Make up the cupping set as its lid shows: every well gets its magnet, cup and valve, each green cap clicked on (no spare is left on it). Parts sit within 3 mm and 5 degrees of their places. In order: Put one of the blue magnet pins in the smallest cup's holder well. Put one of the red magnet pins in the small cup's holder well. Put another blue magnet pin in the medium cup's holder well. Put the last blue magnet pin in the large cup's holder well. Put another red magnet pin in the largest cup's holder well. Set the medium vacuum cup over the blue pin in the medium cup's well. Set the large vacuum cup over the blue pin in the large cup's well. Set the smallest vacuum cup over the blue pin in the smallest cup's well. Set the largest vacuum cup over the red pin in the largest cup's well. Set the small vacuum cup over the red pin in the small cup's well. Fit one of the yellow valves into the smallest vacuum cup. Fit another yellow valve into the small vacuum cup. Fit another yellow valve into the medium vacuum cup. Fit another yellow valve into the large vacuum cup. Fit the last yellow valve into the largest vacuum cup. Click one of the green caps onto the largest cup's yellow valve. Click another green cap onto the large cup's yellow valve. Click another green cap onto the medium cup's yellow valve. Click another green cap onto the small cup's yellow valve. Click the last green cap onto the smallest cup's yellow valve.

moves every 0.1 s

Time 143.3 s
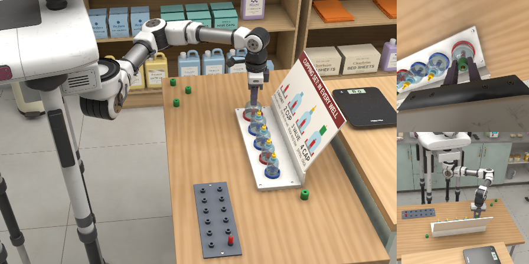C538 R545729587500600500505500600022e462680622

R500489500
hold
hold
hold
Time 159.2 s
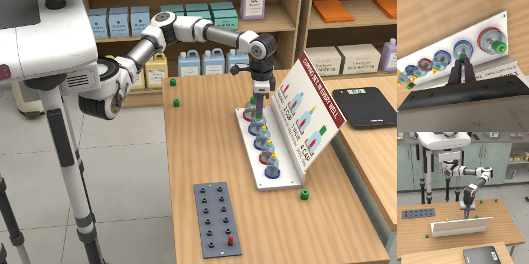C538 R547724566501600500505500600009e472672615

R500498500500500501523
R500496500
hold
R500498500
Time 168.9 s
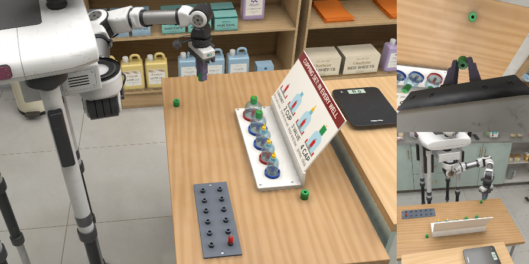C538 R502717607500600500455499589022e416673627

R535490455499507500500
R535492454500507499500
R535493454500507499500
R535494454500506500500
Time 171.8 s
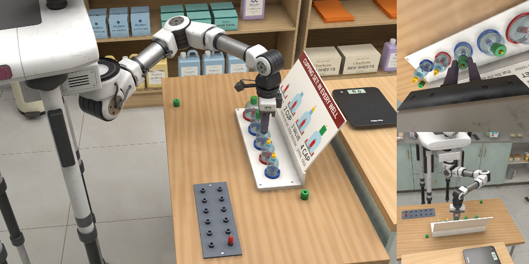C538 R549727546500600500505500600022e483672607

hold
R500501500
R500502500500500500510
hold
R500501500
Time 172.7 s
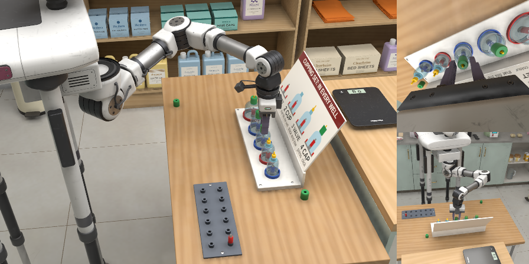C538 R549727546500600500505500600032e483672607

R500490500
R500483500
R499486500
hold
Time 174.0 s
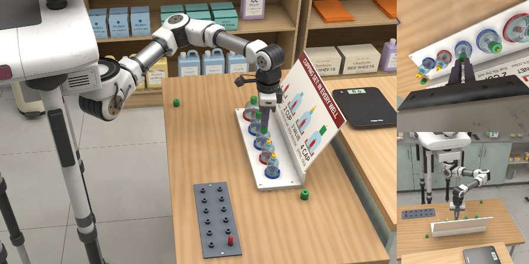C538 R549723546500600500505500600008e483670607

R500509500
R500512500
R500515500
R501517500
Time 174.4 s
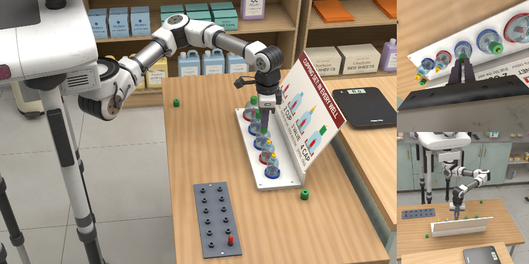C538 R549724546501600500505500600008e483671607

R501515500
R500506500
R500498500499500501524
R500496500
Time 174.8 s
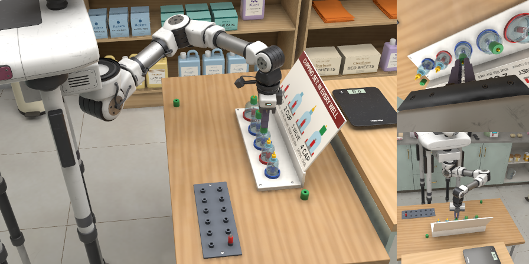C538 R549723546500600500505500600008e483671607

hold
hold
hold
hold
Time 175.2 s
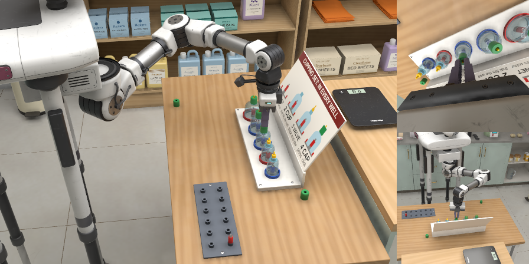C538 R549723546500600500505500600009e483670607

hold
hold
hold
hold
R500501500
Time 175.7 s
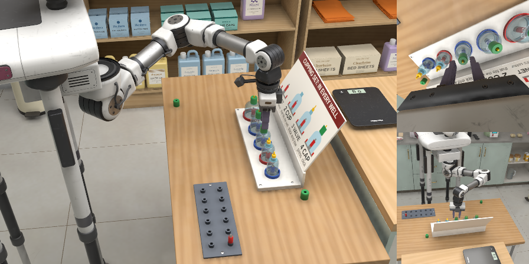C538 R549723546500600500505500600032e483670607

R500508500
R500515500
R500513500
R500507500
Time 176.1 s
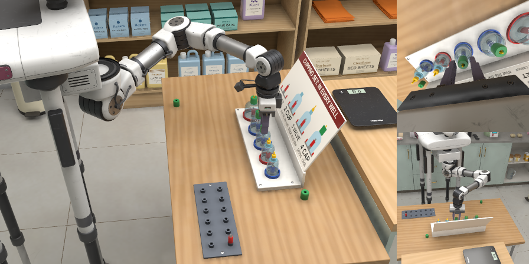C538 R549727546500600500505500600032e483672608

R500502500
hold
R500500500501500500468
hold
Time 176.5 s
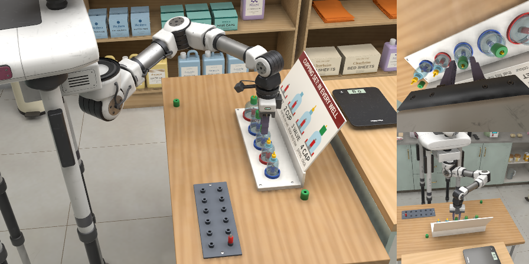C538 R549728546500600500505500600032e483673608

R500500500500500500500
hold
hold
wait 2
R500497500
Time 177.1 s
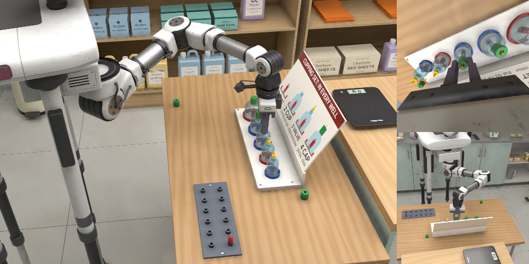C538 R549728546500600500505500600022e483673608

R500495500
hold
R500498500
hold
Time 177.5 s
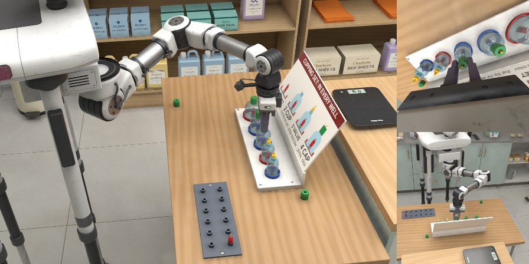C538 R549726546500600500505500600022e483672607

hold
hold
R500503500
R500505500500500500510
R500504500
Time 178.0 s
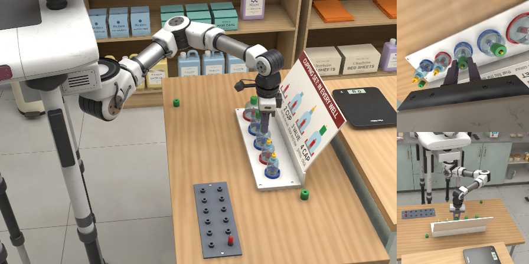C538 R549727546500600500505500600022e483672607

hold
hold
R500499500
R498494500
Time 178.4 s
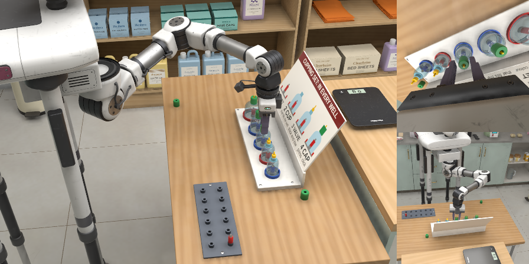C538 R549727546500600500505500600032e483672607

R493489502500500500506
R478488508
R463491514500499500500
R453494519500498500500
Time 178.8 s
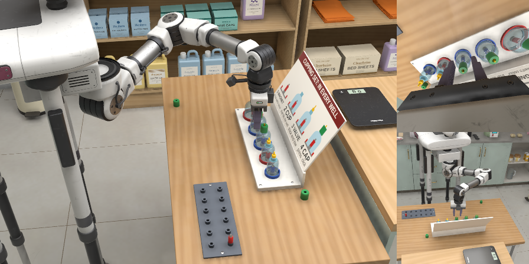C538 R543724548500600500505500600038e476670612

R449495522500497500500
R447496524500497500500
R447497526500496501500
R448498527500495501500e442499518
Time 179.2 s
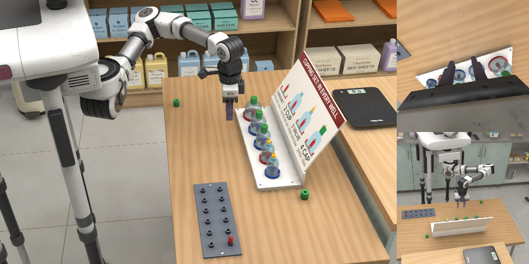C538 R520721559501600500500500600038e455670622

R450499529500495501500
R451499532500495501500
R452500534500495501500
R454501537500495501500
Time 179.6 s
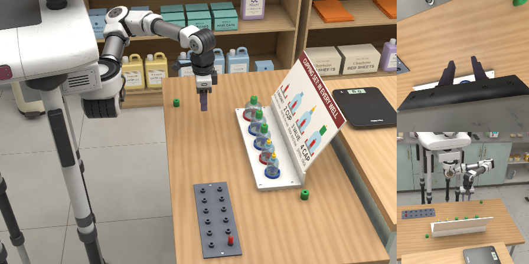C538 R499721572500600500493500600038e429672627

R456503539500494501500
R460505542500495501500
R464507545500496500500e437519488
R471511548500496500500e447519486
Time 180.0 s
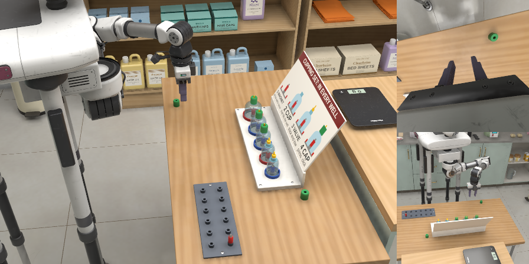C538 R483723589500600499486501599038e401680625

R477516549501496501500e460519487
R488523546e474521492
R496529540501499500500e486519494
R501528526
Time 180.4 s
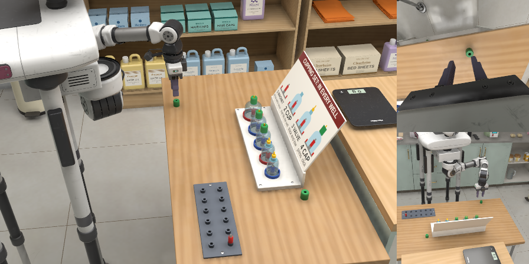C538 R476731607500600500482500598038e389689621

R502523513
R502512504
hold
R501501500500500500500
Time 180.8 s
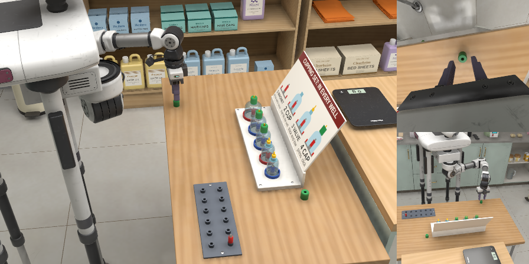C538 R477738611500600500482500598038e388692621

hold
hold
hold
R500504500
R500509499
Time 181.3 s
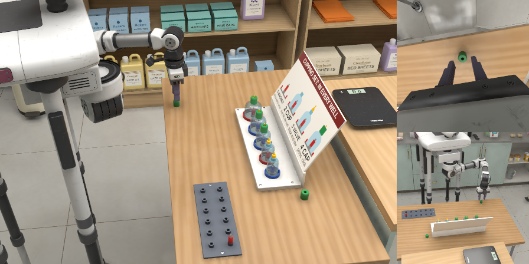C538 R477738611500600500482500598038e388692621

R500515499
R500517500
R500514500
R500509500
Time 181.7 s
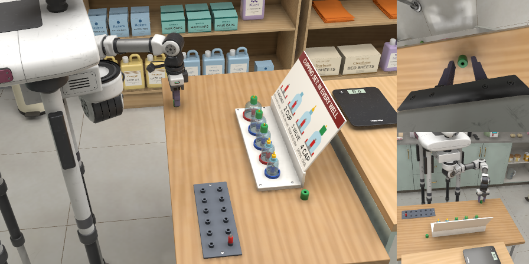C538 R477744610500600500482500598038e388695621

R500505500
hold
hold
R500499500500500500462
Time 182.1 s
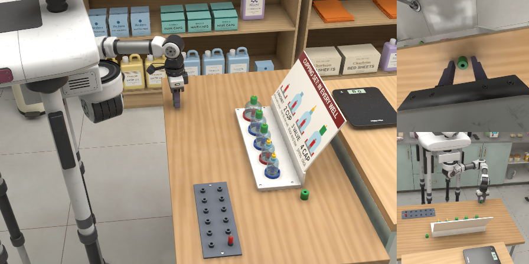C538 R477746610500600500482500598038e388696621

hold
R500500500
hold
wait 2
R500499499
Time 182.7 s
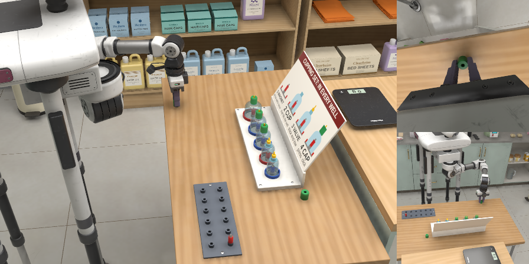C538 R477746611500600500482500598022e388696621

R500492499
R502483498
R508471491
R516463483
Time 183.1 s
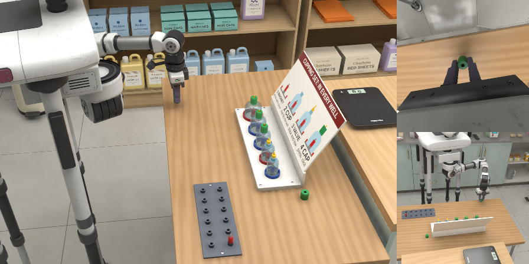C538 R478739609500600500482500598022e390692622

R524462474
R530467467499499500500
R533473463
R535478462500499500500
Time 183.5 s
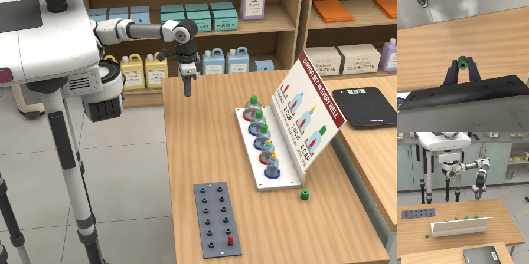C538 R488726598500600500481500598022e406682626

R536481460500499500500
R536483459
R537486459499499499500
R537488459
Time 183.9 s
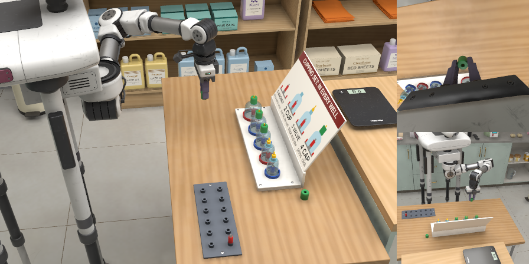C538 R503718582499600500480500598022e430673627

R537489459500498500500
R538490459
R538492459
R538493458499499499500
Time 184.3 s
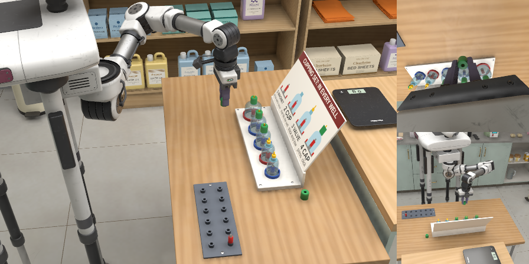C538 R521713562499600500478499598022e453666621

R538495458
R538496458500499499500e548489472
R538498459e546491469
R537500459500499500500e544495468
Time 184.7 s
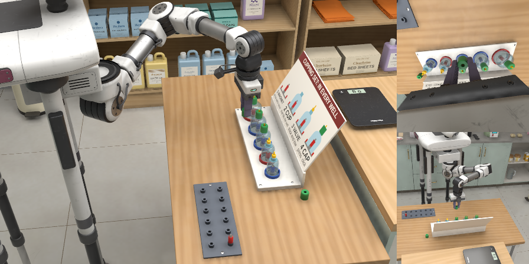C538 R536712545500600500477500597022e474661609

R536504460e541500468
R533507464
R524511474
R514512485
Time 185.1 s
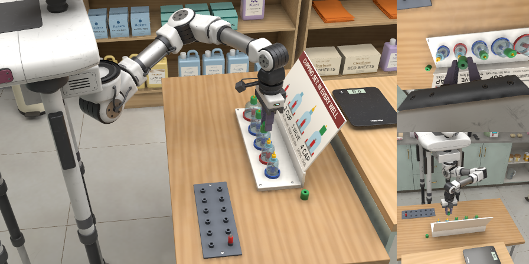C538 R549715530499600501476499597022e489662597

R506509494499500499500
hold
hold
hold
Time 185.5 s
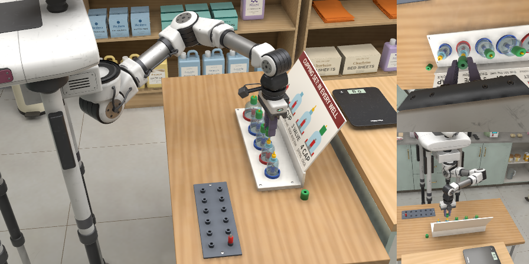C538 R551717529500600500476500597022e491664596

hold
R500509501
R501518501
R501522501
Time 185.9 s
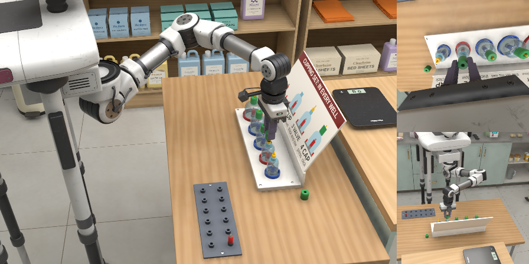C538 R551721529500600500476500597022e491665596

R501519500500501500500
R500512500500508500500
R500507500500516500500
R500504500500520500500
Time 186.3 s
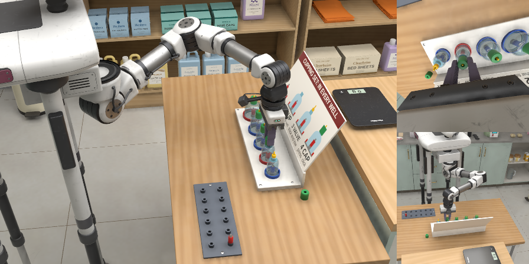C538 R551726529500600500491500600022e492669597

R500503500500519500500
R500501500500512499500
hold
R500500500500501500500
